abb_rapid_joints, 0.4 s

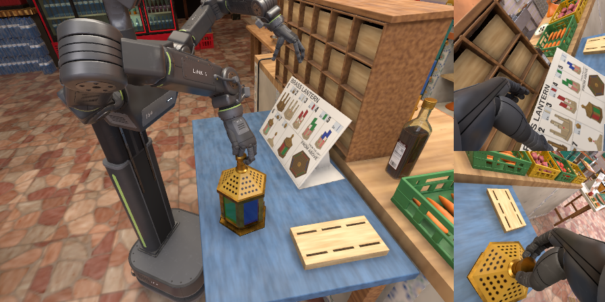R joints 129 27 -127 118 90 -70 114, 465 -102 257, -19 12 -98, 84 -50 -22, 24, tips 14 22 104, 20 56 105, 5 61 105, -8 36 47, -18 35 43. L joints -9 115 23 115 96 -60 38, 478 339 386, 0 0 -100, -100 0 0, 81, tips 13 10 103, 18 -89 104, 3 -90 105, -11 -90 102, -24 -88 86. Torso joints 773. Base. Camera 667 -612 683, -35 72 -60, 92 40 -6
T_ROB_R: MoveAbsJ [128.6,27.5,-126.6,117.5,90.0,-69.7,113.9], vmax, fine, tool0;
T_ROB_R: g_MoveTo 24.1;
T_ROB_R: Set_thumb [13.8,21.6,104.2];
T_ROB_R: Set_index [19.9,55.8,105.0];
T_ROB_R: Set_middle [5.4,60.7,104.8];
T_ROB_R: Set_ring [-8.4,35.7,47.2];
T_ROB_R: Set_little [-18.2,35.2,42.7];
T_ROB_L: MoveAbsJ [-8.9,114.7,23.5,115.3,95.8,-60.4,38.3], vmax, fine, tool0;
T_ROB_L: g_MoveTo 80.6;
T_ROB_L: Set_thumb [12.6,10.3,103.3];
T_ROB_L: Set_index [17.7,-89.0,104.3];
T_ROB_L: Set_middle [3.3,-89.5,105.2];
T_ROB_L: Set_ring [-10.6,-90.1,102.1];
T_ROB_L: Set_little [-23.7,-87.9,85.7];
Set_torso [772.8];
Set_base [0.0,0.0,0.0];

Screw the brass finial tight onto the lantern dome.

T_ROB_R: MoveAbsJ [128.5,28.3,-126.4,118.1,89.3,-69.1,110.9], vmax, fine, tool0;
T_ROB_R: g_MoveTo 9.1;
T_ROB_R: Set_thumb [15.0,34.3,100.6];
T_ROB_R: Set_index [19.1,51.3,103.3];
T_ROB_R: Set_middle [4.7,50.6,101.7];
T_ROB_R: Set_ring [-8.9,35.2,47.7];
T_ROB_R: Set_little [-17.9,35.2,42.6];
T_ROB_L: MoveAbsJ [-8.9,114.6,23.4,115.3,95.8,-60.5,38.3], vmax, fine, tool0;
Set_base [0.0,-0.1,0.0];
